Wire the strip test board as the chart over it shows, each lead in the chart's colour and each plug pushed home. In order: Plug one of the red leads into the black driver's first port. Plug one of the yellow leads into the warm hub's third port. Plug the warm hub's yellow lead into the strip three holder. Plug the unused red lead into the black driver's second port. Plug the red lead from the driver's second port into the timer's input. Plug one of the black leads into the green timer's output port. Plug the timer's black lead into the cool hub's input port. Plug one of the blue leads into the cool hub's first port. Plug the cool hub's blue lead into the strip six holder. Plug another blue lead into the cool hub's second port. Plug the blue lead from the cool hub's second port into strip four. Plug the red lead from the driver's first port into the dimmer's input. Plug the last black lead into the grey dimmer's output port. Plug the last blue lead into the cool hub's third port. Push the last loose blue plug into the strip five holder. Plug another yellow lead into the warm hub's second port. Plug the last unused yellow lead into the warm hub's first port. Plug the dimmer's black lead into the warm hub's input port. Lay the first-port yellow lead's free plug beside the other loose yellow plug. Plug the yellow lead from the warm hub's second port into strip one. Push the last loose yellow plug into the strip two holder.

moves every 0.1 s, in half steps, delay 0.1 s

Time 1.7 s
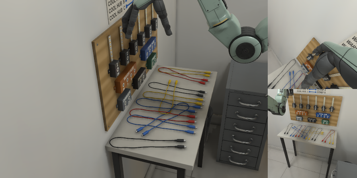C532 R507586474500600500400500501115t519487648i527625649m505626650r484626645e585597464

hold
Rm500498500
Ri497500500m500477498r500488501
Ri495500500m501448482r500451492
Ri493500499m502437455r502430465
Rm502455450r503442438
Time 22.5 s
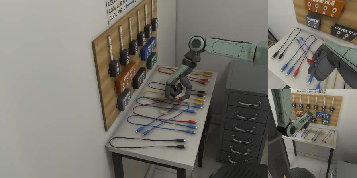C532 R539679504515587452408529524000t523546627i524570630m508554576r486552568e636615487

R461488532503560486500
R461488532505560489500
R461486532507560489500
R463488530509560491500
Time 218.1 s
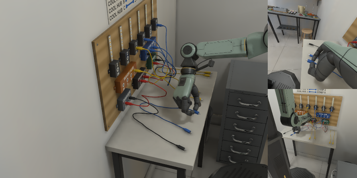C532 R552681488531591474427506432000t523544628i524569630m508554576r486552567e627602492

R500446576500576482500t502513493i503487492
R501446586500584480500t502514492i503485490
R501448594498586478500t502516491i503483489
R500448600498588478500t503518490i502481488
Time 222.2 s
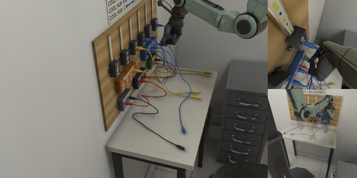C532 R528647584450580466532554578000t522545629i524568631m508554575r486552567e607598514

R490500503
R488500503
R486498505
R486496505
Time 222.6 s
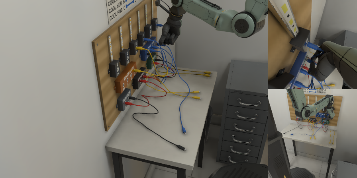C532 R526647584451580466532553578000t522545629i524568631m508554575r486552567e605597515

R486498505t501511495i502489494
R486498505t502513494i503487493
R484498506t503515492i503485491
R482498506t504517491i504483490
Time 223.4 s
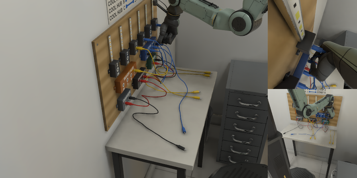C532 R523647586451580466533553578000t519546628i524569632m508554575r486552567e603596517

hold
hold
R490500503t505518490i504481488m500500502r500499501
R494500501t504508495i502491493m500499506r500498505
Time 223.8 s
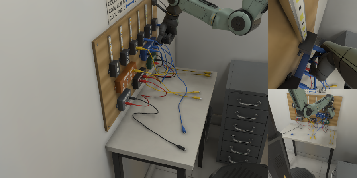C532 R522646586451580466533553578000t519546628i524569631m508554575r486552567e602596518

Rt503496500i500502498m499501509r500497508
Rt503492501i499506499m499499511r500499506
R496498500t502491501i499507500m500499508r500499507
R502500498t500494501i499506501r500499506
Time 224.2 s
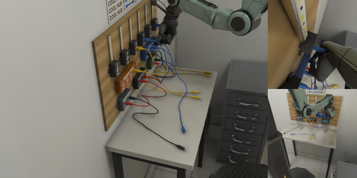C532 R521646586451580466532553578001t522542628i524571630m508553585r486549574e602596518

R513498489498498500500t500499500m500500502r500499504
R526494475498496502500
R538496456501490506500
R546500437501482508500i500499500
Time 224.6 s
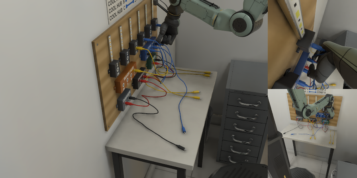C532 R524646584451579465531554578008t522537629i523577631m508552589r486548580e605597515

R551506423501474508500
R550514413503466510500i500498500
R545522403503460510500i500498500
R540528398505454510500
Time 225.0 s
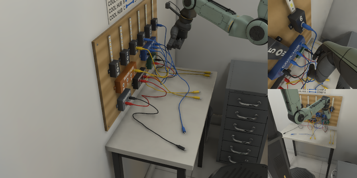C532 R535647567453577457512554583008t522538629i523577631m508552590r486548580e618601501

R530532395507446509500
R519534390507438511500
R507536389507432511500
R497540388507426513500
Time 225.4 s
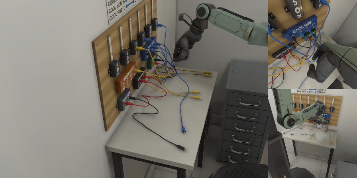C532 R542654543468577445474548583007t522538629i523576631m508552590r486548580e631601487

R491544388510424515500
R487544389510424517500
R485544389510424519500
R483546391510426523500
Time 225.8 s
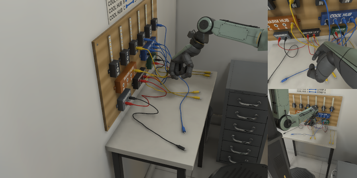C532 R542663518494580440427537558007t522538629i523576631m508552590r486548580e637601483

R486548397513430525500
R489548405513436527500
R491548412513446527500
R492550424511454527500
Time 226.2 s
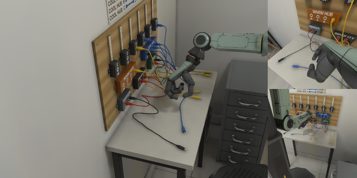C532 R540674495510586450403518513007t522538629i523576631m508552590r486548580e639601486

R496552440508466521500
R498550456506478518500
R499540472503488512500
R499530486501494506500
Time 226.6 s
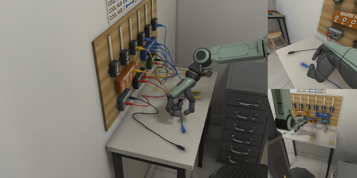C532 R539685482508591460401503486007t522538629i523576631m508552590r486548580e639601488

R497516494
hold
hold
hold
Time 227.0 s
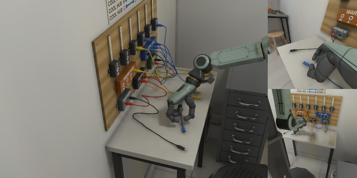C532 R539689480507592461401500484007t522538629i523576631m508552590r486548580e638601489

R503506492500502498500
R504516483500504496500
R506524479500504496500
R504528481
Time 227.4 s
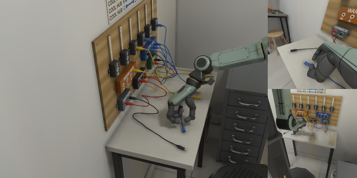C532 R539691478507591460401502485007t522538629i523576631m508552590r486548580e638601489

R503528488502502498500
R502522496i500498500
R500512500i500498499
Rt501504498i501495498m500500498r500500498
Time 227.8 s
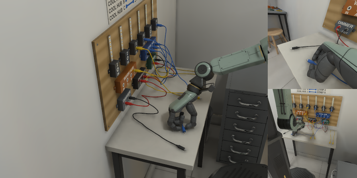C532 R540696475508592461401503487007t522538629i524575631m508552590r486548580e637601490

Rt501509496i502491496m500500496r500500496
Rt501513494i502488494
Rt501514494i502487494m500500496r500500496
Rt501509497i501492497m500500496r500500497
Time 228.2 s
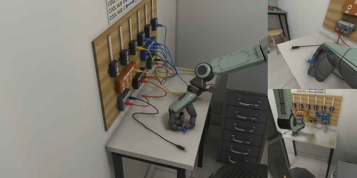C532 R540697476508592461401503487000t523543626i525569628m508552586r486548576e636601490

Rt501505499i501495499m500500496r500500497
Ri501495498m500500496r500501497
Rt501506497i501494497m500500496r500501497
R500500500t502508496i502492496m500500496r500501497
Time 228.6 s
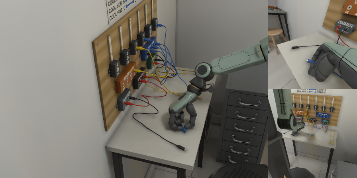C532 R540697476508592461401503487000t522543627i525569629m508552581r486549572e637601490

R500494500t502510495i502490495r500501497
R500486500m500501497
R500476498t501505498i500494497r500501498
R500470498m500501498r500502499
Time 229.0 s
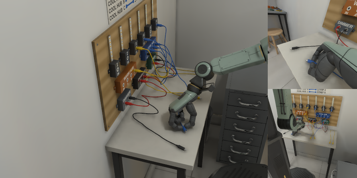C532 R540695476508592461401503487000t522544627i525568629m508553577r486550568e637601490

R500474500i501495497
R500480500t501508497i501492497m500501500
hold
R500496500
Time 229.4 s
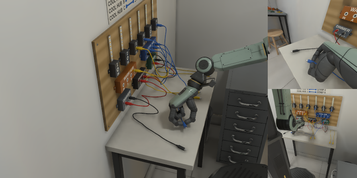C532 R540690475508592461401503487000t522543627i525568629m508554575r486552567e640601489

hold
hold
hold
hold
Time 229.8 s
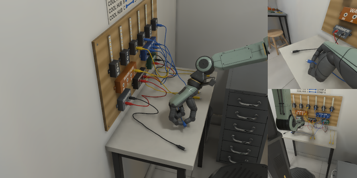C532 R540689475508592461401503487000t522544627i525568630m508554575r486552567e640601489

hold
hold
hold
R498490504500500498500
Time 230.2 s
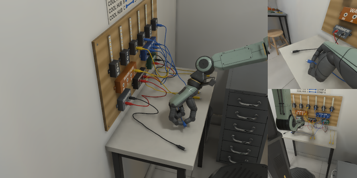C532 R540689475508592461401503487000t522544628i525568630m508555575r486552567e640601489

R497476510501502494500
R496462522503506488500
R498452536502514482500
R497444553502526478500t502510496i502490494
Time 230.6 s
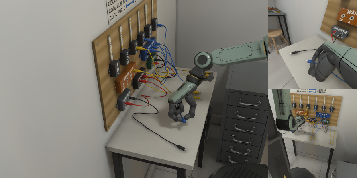C532 R540684478512591461401508489000t522544628i525568630m508555575r486552567e641601489

R498438562503536474500t503512495i503488493
R499434574507546473500t503514494i503486492
R500432584510554475500t503516492i503484490
R503430590512562479500t503518490i501482488
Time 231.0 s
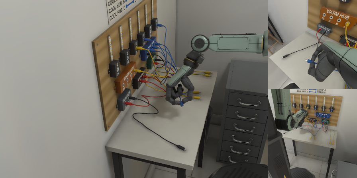C532 R540673489517590460403523510000t523544628i526568630m508555575r486552567e640601488

R503430594514568482500t503518489
R506428598517572488500
R508428600520574494500
R508430600520574498500
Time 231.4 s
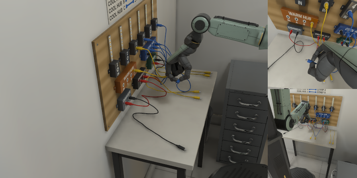C532 R540655512508592461428532562000t523544628i525568630m508555575r486552567e640601487

R504430600520574502500
R498432599523574506500
R493436595523570508500
R485442592521566508500
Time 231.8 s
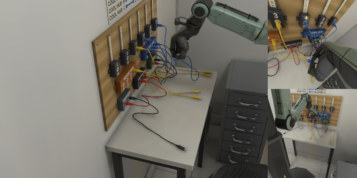C532 R540640535487596476474520594000t523544628i525568630m508555575r486552567e637601488

R479448589519562508500
R468456584519554508500
R462466578517546506500
R454476567513536505500
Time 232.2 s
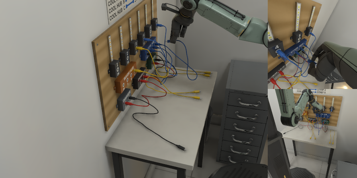C532 R535629555474596499518506598000t523544628i525568630m508555575r486552567e623602494

R451484555510526503500
R460490540506516501500
R470494525504510502500
R485498512t503516491i503483488
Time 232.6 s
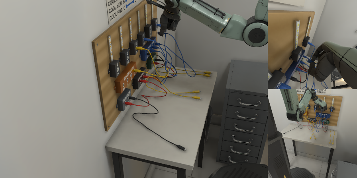C532 R526625568472595511538501592000t523544628i525568630m508555575r486552567e608600500

Rt502512494i502486491m500500499r500500499
Rt502508497i501490494r500501498
Rt502507497i502491495r500500499
hold
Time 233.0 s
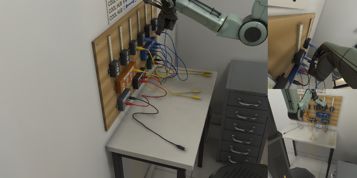C532 R524624569472595512540500592000t523544628i524568630m508555575r486552566e606599501

Rm500500501r500499501
hold
hold
hold
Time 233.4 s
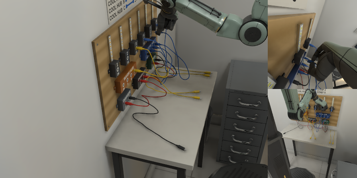C532 R524624569472595512540500592000t523544628i525568630m508555575r486552567e606599501

hold
hold
hold
hold
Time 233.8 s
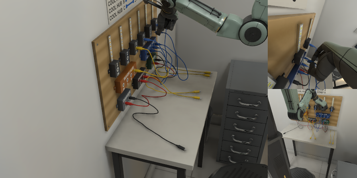C532 R524624569472595512540500592000t523544628i525568630m508555575r486552567e606599501

hold
R494500505500500502500
R490500505502500504500
R490502505
R494502503
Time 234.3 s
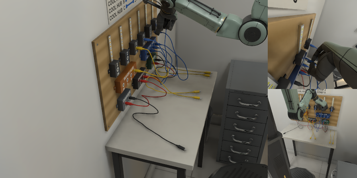C532 R522625570470595513540500592000t523544628i525568630m508555575r486552567e606599501

R492498503500500502500
R488498505
R486500505
R486500505
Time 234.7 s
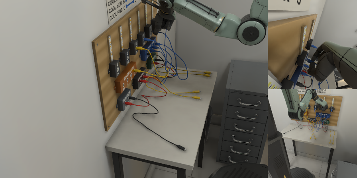C532 R520625571470594513540500592000t523544628i525568630m508555575r486552567e605599502

R486498505
R486498505t502509496i502489493
R484500506t503511495i502487492
R484500506t504513494i503486491
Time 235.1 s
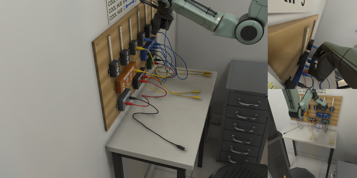C532 R519624572470594513540500592000t522544628i525568630m508555575r486552567e602599503

R482500506t504515492i503484489
R482500506t504517491i503482487
R480498504t505518491i501481486
R484496502
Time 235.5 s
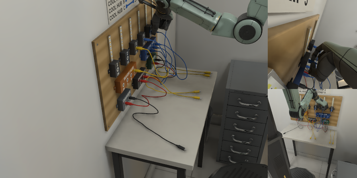C532 R517625573470594513540500591000t520544628i527568630m508555575r486552567e601598503

R488498503t507518491
hold
hold
hold
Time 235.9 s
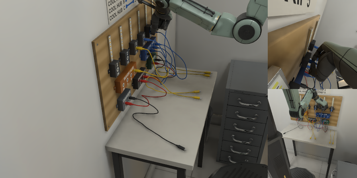C532 R517625572470594513540500592000t520544628i525568630m508555575r486552567e600598503

R492498503t504509496i502490494
R494498503t500499500i500499500
Ri500501500
R496500500t500499500
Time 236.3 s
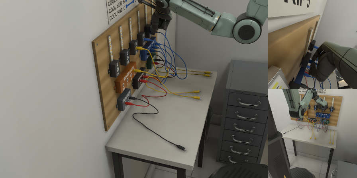C532 R516624573469594514540500592000t520543628i524569630m508555575r486552567e601598503

Rt500499500i500501500
R502500498i500501500
R510498495498494500500t500495501i499505500m500500501r500500501
R517494492496486500500t501495501i499506500m500499506r500498506
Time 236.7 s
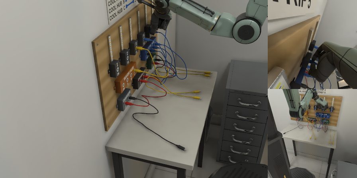C532 R516624572469594513540500592001t520542628i524571630m508555575r486552567e601598503

R529490487496476498500t502496501i499505500m500498509r500497508
R540492480494464497500i500501500m500498509r500497508
R550500477493452495500m500500507r500499506
R554508479493446493500m500500505r500500504
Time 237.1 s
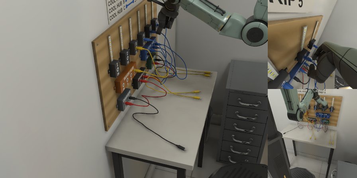C532 R523623568470595502518504598007t522538629i524576630m508552585r486548576e609600501

R554516477493442491500
R552522477493440491500r500500502
R550528477495438490500r500500501
R548532477495438490500
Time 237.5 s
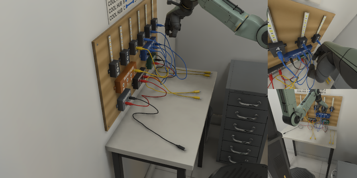C532 R536627563479597486474509596007t522537629i524575630m508552589r486548579e622602495

R546536477495440490500
R544540478497440492500
R540542478497440494500
R538544478497438494500
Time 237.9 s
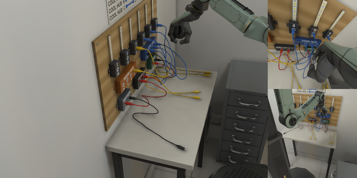C532 R546635557495597477434514574007t522537629i524575630m508552589r486548580e628602491

R534546481497438494500
R530548481495436494500
R526552481496432496500
R524554482496428496500
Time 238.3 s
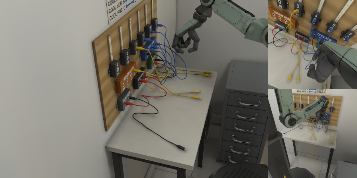C532 R554646552510596476408518533007t522537629i524575630m508552589r486548580e627602491

R522556482494424497500
R519558484492422497500
R517560484490420497500
R515560484488416499500
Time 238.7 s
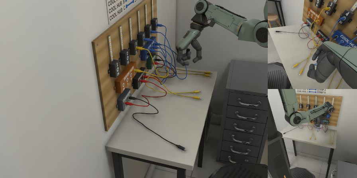C532 R560659548525595481405520476007t522537629i524575630m508552589r486548580e622601499

R513560485486414499500
R511560487486416499500
R507556489486418501500
R505550491484422502500
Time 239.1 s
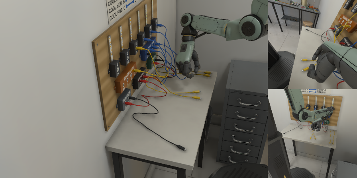C532 R563672545535593491440515421007t522537629i524575630m508552589r486548580e612599511

R505544493484432502500
R502538496486442503500
R500530500488456503500
R500520502492472501500
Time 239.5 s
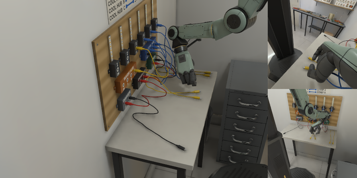C532 R564682544536593498485503401007t522537629i524575630m508552589r486548580e599594520

R500512502496486500500
hold
hold
hold
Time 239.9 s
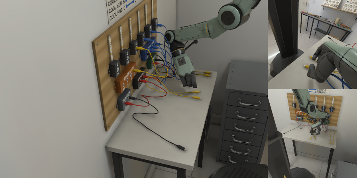C532 R564684545536593498495500400007t522537629i524575630m508552589r486548580e594591524

hold
R500504500
R500514500e500514500
R500524500e500528498
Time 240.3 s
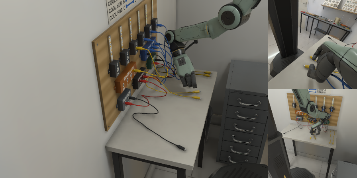C532 R564685545536593498494500400007t522537629i524575630m508552589r486548580e594591524

R500524500e502530498
R498512500e500516500
hold
hold
